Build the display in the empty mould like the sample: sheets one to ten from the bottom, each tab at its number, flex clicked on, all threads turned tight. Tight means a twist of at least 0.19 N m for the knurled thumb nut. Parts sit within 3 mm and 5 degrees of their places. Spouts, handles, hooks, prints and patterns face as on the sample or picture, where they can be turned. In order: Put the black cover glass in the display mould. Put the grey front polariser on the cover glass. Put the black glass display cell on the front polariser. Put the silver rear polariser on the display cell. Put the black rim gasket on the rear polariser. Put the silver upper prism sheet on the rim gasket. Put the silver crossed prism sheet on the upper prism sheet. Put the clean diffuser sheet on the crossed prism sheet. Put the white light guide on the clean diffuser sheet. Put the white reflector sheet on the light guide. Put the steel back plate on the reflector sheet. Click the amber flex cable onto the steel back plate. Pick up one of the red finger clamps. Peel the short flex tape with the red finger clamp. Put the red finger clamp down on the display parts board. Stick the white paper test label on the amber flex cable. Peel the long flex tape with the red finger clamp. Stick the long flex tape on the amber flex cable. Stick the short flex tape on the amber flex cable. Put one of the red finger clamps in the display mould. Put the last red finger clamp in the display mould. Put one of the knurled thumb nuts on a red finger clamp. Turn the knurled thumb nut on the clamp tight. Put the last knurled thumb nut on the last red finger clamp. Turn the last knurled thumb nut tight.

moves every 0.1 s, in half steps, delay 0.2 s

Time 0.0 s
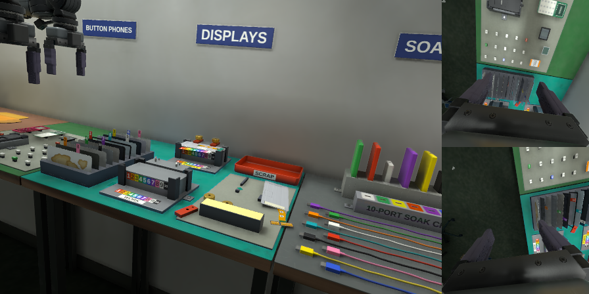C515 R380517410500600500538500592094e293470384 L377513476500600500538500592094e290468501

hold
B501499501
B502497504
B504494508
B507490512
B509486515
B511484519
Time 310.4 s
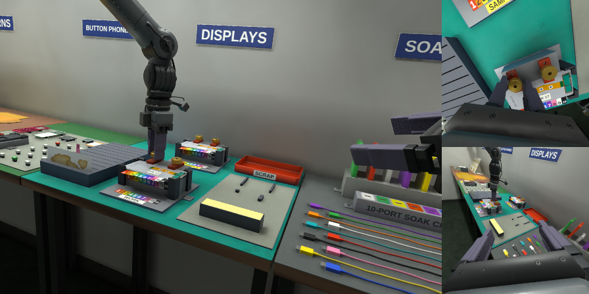C515 R555517348455526586577462552094e628463235 L457561438500600500557500418036e413443403

L502504501
L510502508
L517500512
L512500516
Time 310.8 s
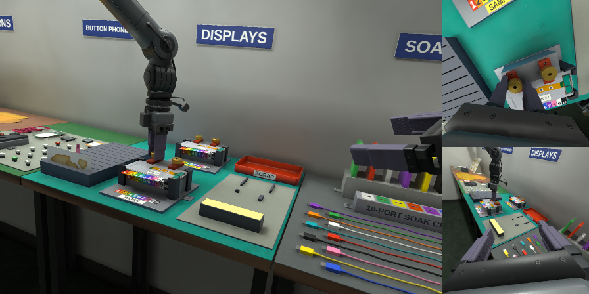C515 R555517348455526586577462552094e628463235 L458562438500600500557500418033e413443404

L498500511
L475500490
L456500472
L468500471
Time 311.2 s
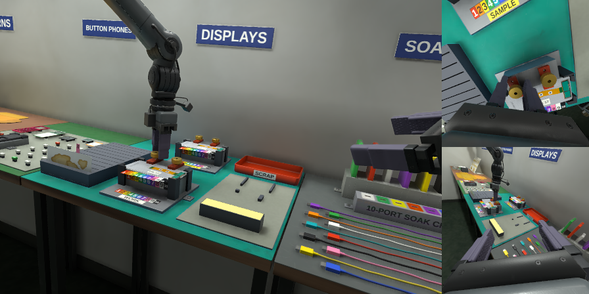C515 R556517348455526586577462552094e628463235 L459562440500600500557500418033e416444405

L500500482
L532500507
L545500526
L529500528
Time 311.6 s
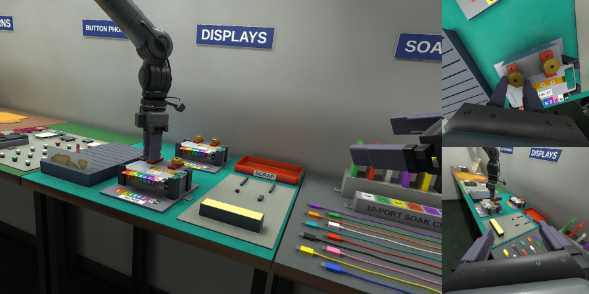C515 R555517348455526586577462552094e628463235 L455562436500600500557500418033e411443401

L502500518
L468500493
L455500474
L468500471
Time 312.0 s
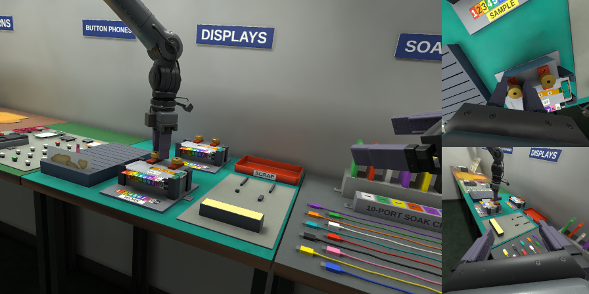C515 R556517348455526586577462552094e628463235 L459562440500600500557500418033e416444405

L498500482
L532500505e524496521
L547500526e539500532
L532500529e530504524
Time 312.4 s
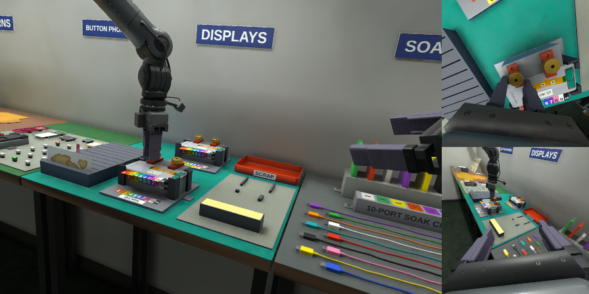C515 R555517348455526586577462552094e628463235 L455562435500600500558500418033e410443401

L500500518
L468500495
L455500474
L470500470
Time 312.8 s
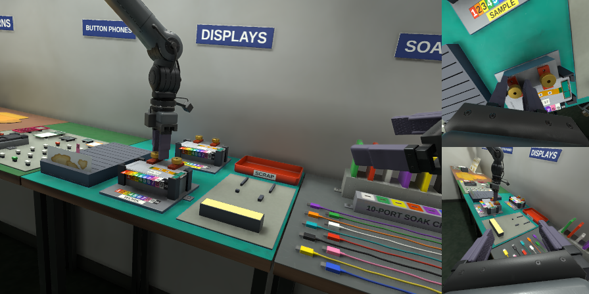C515 R556517348455526586577462552094e628463235 L459562440500600500557500418033e416443406

L500498482
L532500507
L545500526
L531500527
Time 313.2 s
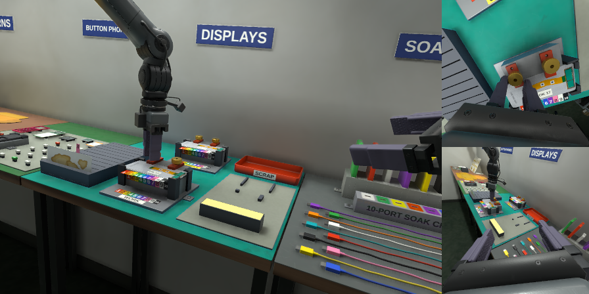C515 R555517348455526586577462552094e628463235 L455562436500600500557500418033e411443402

L502500518
L468500495
L453500474
L468500471
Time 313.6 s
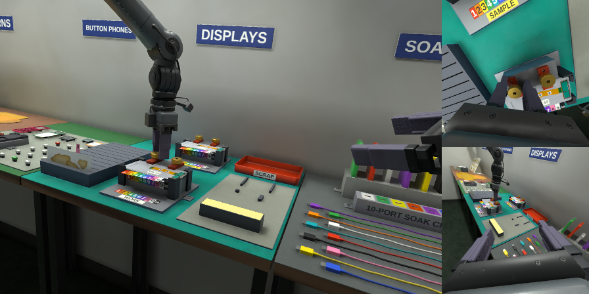C515 R556517348455526586577462552094e628463235 L460562440500600500557500418033e416444405

L498500482
L532500507
L547500526
L531500527
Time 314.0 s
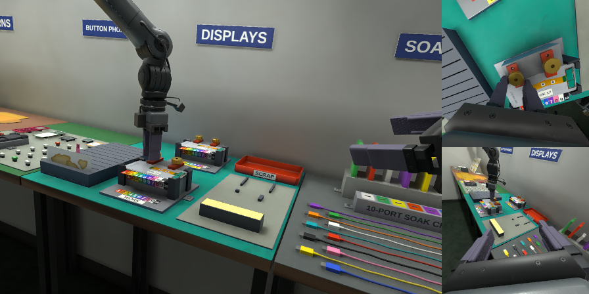C515 R555517348455526586577462552094e628463235 L455562435500600500557500418033e410443401

L502500518
L468500493
L455500474
L468500471
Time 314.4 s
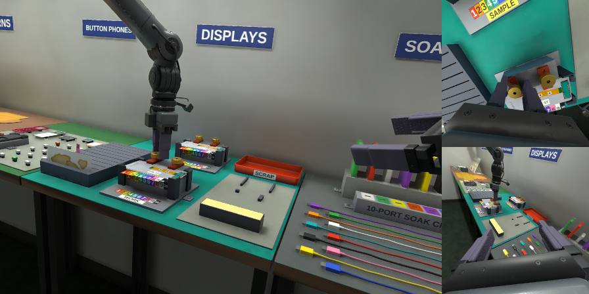C515 R556517348455526586577462552094e628463235 L459562440500600500557500418033e416444405

L500500482e495494497
L532500507
L548498528
L531498527
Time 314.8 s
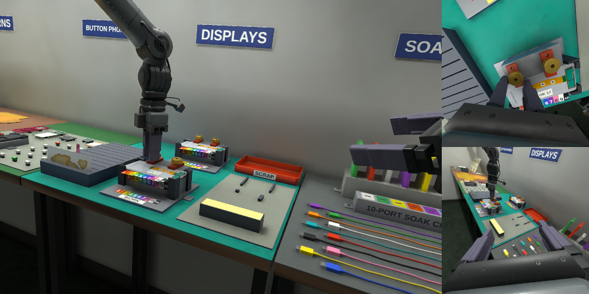C515 R555517348455526586577462552094e628463235 L455562435500600500557500418033e411443401

L502498518
L470500495
L455500476
L469500473
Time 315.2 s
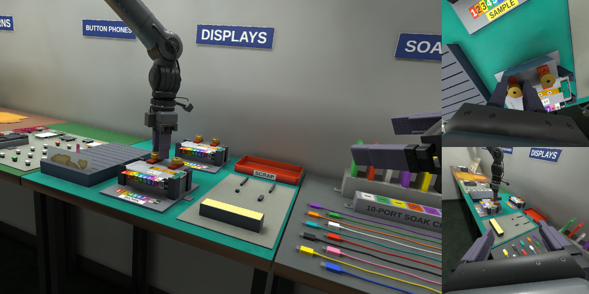C515 R556517348455526586577462552094e628463235 L459562440500600500557500418033e416443406

L500500482
L532500505
L545500526
L532500529
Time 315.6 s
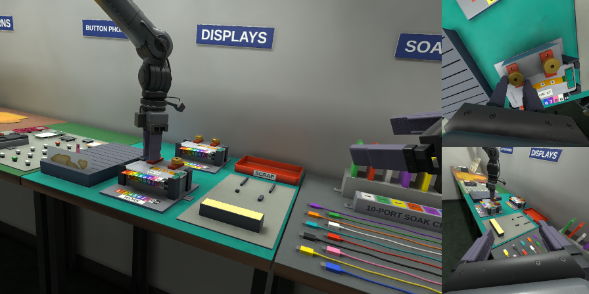C515 R555517348455526586577462552094e628463235 L455562435500600500557500418034e411443401

L502500518
L468500493
L455500474
L469500473
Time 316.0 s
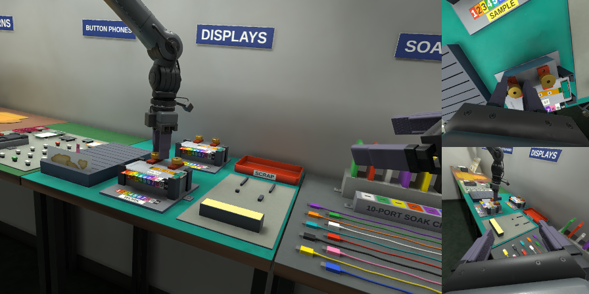C515 R556517348455526586577462552094e628463235 L459562440500600500557500418033e416444405

L495500479
L507500488
hold
hold
